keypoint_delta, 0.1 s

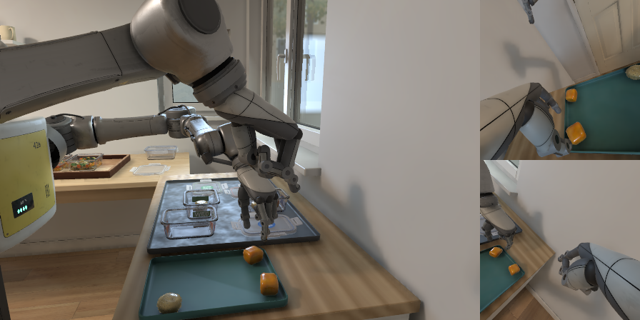R 30 134 394, 0 100 0, 92 0 38, 0, tips 27 85 103, 31 114 134, 5 43 70, -11 40 63. L 35 313 650, -1 100 0, -56 0 83, 36, tips 13 -15 134, 16 -86 136, 7 -47 80, -11 -44 71. Base. Camera 402, 0 22 98, 100 0 0

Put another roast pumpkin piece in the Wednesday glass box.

R500500500500500500500500500t500501499i500505497m500500499r500500500 L499509500498500504503500497t500501500i500500500m500500500r500500500 B500500500
